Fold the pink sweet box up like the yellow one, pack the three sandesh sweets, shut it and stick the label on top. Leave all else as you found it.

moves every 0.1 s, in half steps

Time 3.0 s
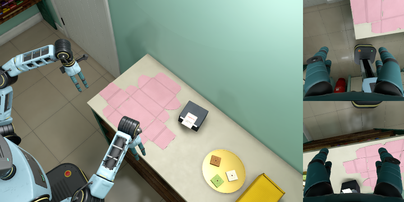C562 R477773340500600500441500581112t519434631i519566631m481566631r481434631e441732273 L405756419500600500559500419112t519566631i519434631m481434631r481566631e335725400

R498500499 L498498499
R498496499 L498496499
R498490499e501494503 L498490499e504492500
R499480497e501482503 L499480497e503482499
R497468496e501470503 L497470496e502470501
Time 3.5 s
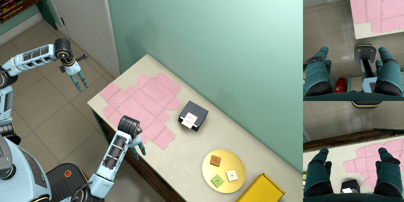C562 R477771340500600500441500581112t519434631i519566631m481566631r481434631e441731273 L405755419500600500559500419112t519566631i519434631m481434631r481566631e335723400

R497458496e501460503 L497458496e502460501
R496448498e500454504 L498448499e504452500
R498440499e499448506 L498440499e508448497
R498438499e498448508 L498438499e508448497
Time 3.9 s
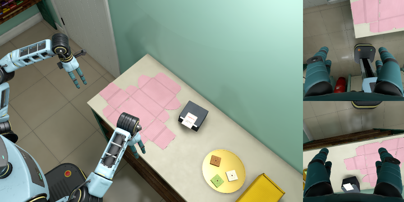C562 R477763340500600500441500581112t519434631i519566631m481566631r481434631e441723273 L405746419500600500559500419112t519566631i519434631m481434631r481566631e335716399

R498438499e499450506 L499438497e508448497
R498442499e500450504 L499442497e505448498
R498446499e500450504 L499446497e504448500
R499448497e501450503 L498448499e504448500
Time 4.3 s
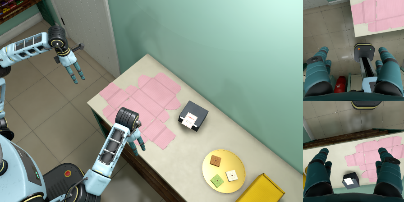C562 R477754340500600500441500581112t519434631i519566631m481566631r481434631e441714274 L405737419500600500559500419112t519566631i519434631m481434631r481566631e335706399

R499446497e500450504 L498446499e504450500
R499448497e501450503 L498448499e504450502
R498446499e500448504 L496446498e504448502
R498446499e500448504 L496446498e504448500
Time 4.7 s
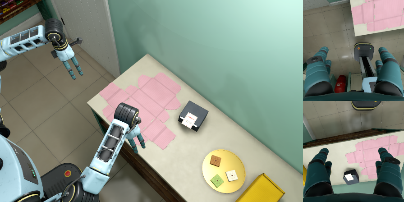C562 R477745340500600500441500581112t519434631i519566631m481566631r481434631e441705274 L405728419500600500559500419112t519566631i519434631m481434631r481566631e335697399

R496446498e500450504 L496446498e504448500
R496450498e501452503 L499450497e504450500
R497448496e501450503 L499448497e504450500
R499450497e501450503 L499450497e504450500
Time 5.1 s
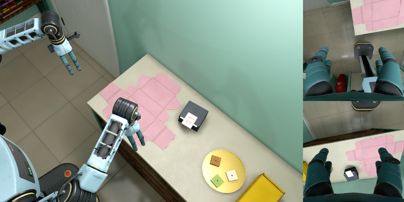C562 R477734340500600499441500581112t519434631i519566631m481566631r481434631e441695274 L405718419500600500559500419112t519566631i519434631m481434631r481566631e335688399

R499448497e500450504 L498448499e504450500
R498448499e502452505 L496448498e504450500
R498446499e502452505 L496446498e504450500
R498448499e502452505 L497448496e504450500
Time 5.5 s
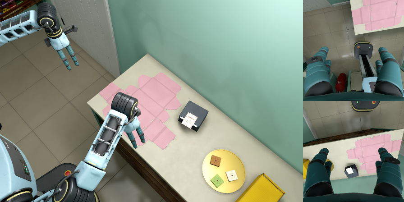C562 R477725340500600500441500581112t519434631i519566631m481566631r481434631e441686274 L405709419500600500559500419112t519566631i519434631m481434631r481566631e335679399

R496448498e500450504 L499446497e504450500
R497448496e500450504 L499448497e504450500
R497448496e501450503 L498448499e504450500
R499448497e500450504 L496448498e504450500
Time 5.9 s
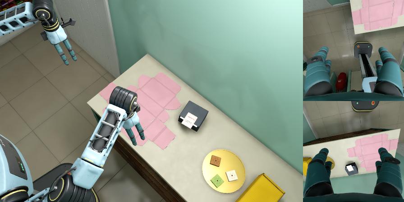C562 R477717340500600499441500581112t519434631i519566631m481566631r481434631e441677274 L405701419500600500559500419112t519566631i519434631m481434631r481566631e335670399

R498448499e502452505 L496448498e504450500
R498452499e503452504 L498452499e504450502
R496458498e504452500 L498460499e500450504
R497470496e503462499 L499470497e500462504
